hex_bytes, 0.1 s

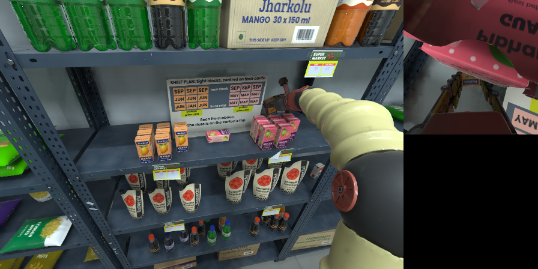R 340 294 757, -1 40 92, -90 39 -18, 45. Base. Head -10 32. Camera 397, 0 53 85, 100 0 0

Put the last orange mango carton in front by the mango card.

7F28087A3815803715BAE800800800800800
